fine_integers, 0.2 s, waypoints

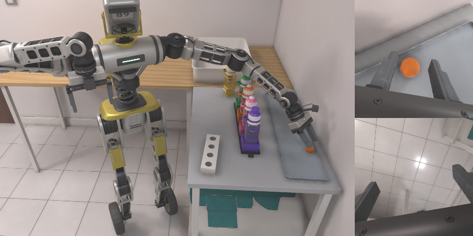R 348 -204 365, 0 0 -100, 0 100 0, 110. L 552 642 55, 63 25 -74, 37 -93 0, 47. Base. Camera 1237 -276 903, -75 32 -58, 40 92 -2
34824,-20383,36497,5,31406,10,11000,55204,64213,5491,-27564,-5351,-10716,4691,0,0,0

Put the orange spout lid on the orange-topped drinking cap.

34813,-20399,36491,5,31411,9,11000,55261,64382,5461,-27472,-5276,-10858,4691,-2,-2,-1
